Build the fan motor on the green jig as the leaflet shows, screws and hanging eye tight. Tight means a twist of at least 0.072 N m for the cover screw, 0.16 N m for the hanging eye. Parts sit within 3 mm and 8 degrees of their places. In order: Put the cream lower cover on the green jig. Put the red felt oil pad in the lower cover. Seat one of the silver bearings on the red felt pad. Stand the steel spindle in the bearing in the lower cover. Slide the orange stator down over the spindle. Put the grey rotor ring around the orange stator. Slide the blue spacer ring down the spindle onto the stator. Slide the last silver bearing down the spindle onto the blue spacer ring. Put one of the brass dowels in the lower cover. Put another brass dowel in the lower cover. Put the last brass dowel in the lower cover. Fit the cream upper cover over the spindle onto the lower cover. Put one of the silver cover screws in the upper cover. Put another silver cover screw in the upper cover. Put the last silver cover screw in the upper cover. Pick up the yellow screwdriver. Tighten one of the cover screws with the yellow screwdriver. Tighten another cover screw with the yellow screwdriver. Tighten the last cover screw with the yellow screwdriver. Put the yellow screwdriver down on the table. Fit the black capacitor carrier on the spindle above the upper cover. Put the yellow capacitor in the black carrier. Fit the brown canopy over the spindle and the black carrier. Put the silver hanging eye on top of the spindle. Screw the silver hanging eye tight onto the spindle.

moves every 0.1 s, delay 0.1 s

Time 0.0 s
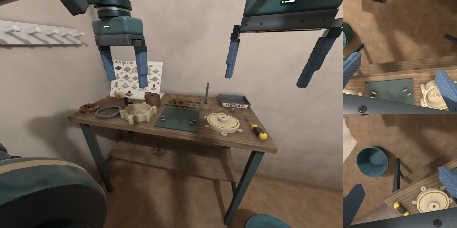C528 R544513310500600500417500555110e562478240 L470519329500600500417500555110e409488293 E533529

hold
R500498500 L500498500
R500493500e500493500 L500493500e500493500
R500486500e500485500 L500486500e500486500
R500480500e500480500 L500480500e500480500
R500475500e499479501 L500475500e501477499
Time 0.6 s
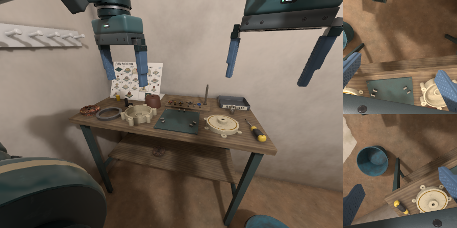C528 R544512310500600501417500555110e562478240 L470519329500600500417500555110e410488293 E533529

R500474500e499479501 L500474500e502477499
R500476500e499479501 L500477500e501478500
R500479500e500479500 L500479500e500479500
R500480500e500479500 L500480500e500479500
R500480500e500479500 L500480500e500479500
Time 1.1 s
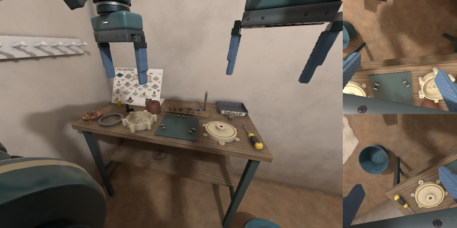C528 R544511310500600500416500555110e561479240 L470517329500600500417500555110e410489293 E533529

R500480500e500479500 L500480500e500480500
R500480500e501479500 L500480500e500480500
R500480500e501479500 L500480500e500480500
R500479500e500479500 L500480500e500479500
R500479500e500479500 L500479500e500479500
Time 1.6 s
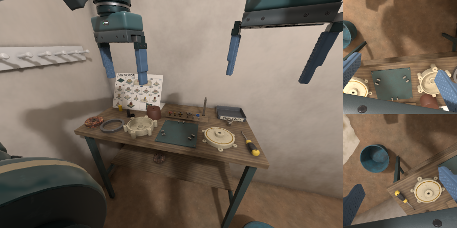C528 R544511310500600500417500555110e561478240 L470518329500600500417500555110e410487293 E533529

R500481500e500479499 L500481500e499480501
R500487500e502479498 L500486500e498483501
R500493500e502487499 L500493500e498489501
R500498500
hold
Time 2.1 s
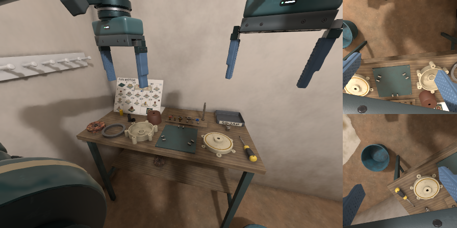C528 R544513310500600500417500555110e562478240 L470520329500600500417500555110e409488293 E533529

hold
hold
B501500500
B506503503
B513507507
B522512512
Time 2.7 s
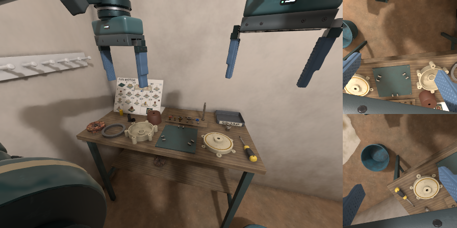C528 R543513310500600501417500555110e562478242 L470519329500600500417500555110e409488294 E533529

B531516516
B539519520
B546523523
B551526526
B555529529
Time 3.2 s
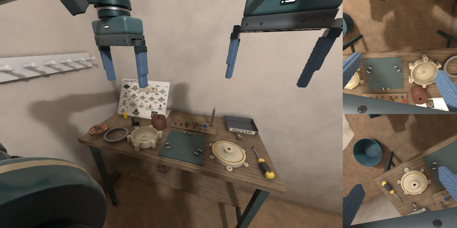C528 R543513310500600501417500555110e562478244 L470519328500600500417500555110e409488296 E533529

B559531531
B561532532
B563533533
B562533533
B561533532
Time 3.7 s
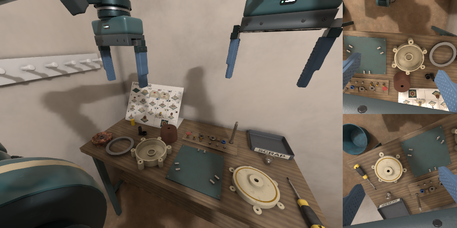C528 R543513310500600500417500555110e562478244 L470519328500600500417500555110e409488295 E533529

B559531531
B555529529
B550526527
B544523524
B538520520
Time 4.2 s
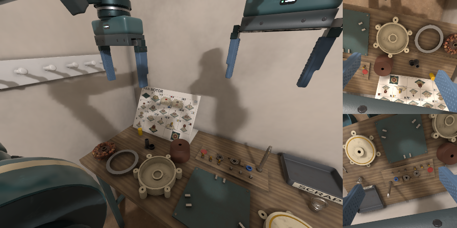C528 R543513310500600500417500555110e562478239 L470519328500600500417500555110e409488292 E533529

B532516516
B523511512
B515507508
hold
hold
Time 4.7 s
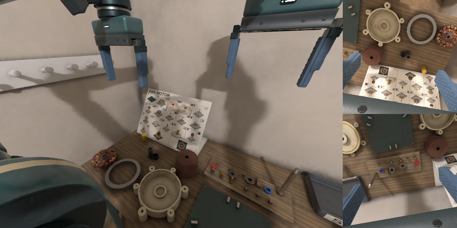C528 R543513310500600500417500555110e562478239 L470519328500600500417500555110e409488293 E533529

hold
hold
hold
hold
hold
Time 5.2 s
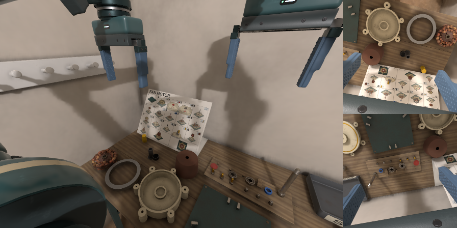C528 R543513310500600500417500555110e562478240 L470519328500600500417500555110e410488293 E533529

E498501
E481511
E452529
E419548
E398561
E394563
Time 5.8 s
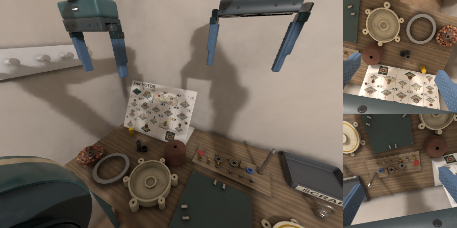C533 R530510316500600500409500541110e559476250 L455517324500600500409500542110e400486279 E524534

E412553
E445533
hold
hold
hold
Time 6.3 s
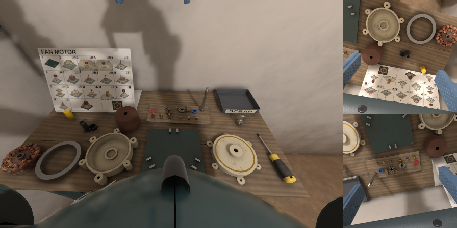C548 R490505324500600500400500501110e543470275 L418511300500600500400500501110e387480237 E500548

hold
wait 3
L499501501
L498504503501500500500
L496508506502500500500
L494512508503500499500
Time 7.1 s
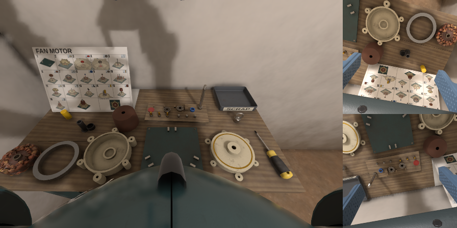C548 R489505324500600500400500500110e543470276 L417513301500600501400500500110e386481236 E500549

L493515511504500499500
L492519514505500499500
L491523517506501499500
L490527518507501499500e484521505
L490530520508502499500e483525505
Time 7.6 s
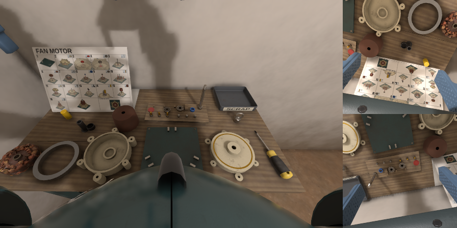C548 R489505324500600500400500500110e543470276 L413524308502599511400502501110e380488238 E500549

L492533522509503498500e483527504
L494535523511503498500e483529503
L497537523512504497500e483533502
L501539523513505497500e484536502
L505540523514506496500
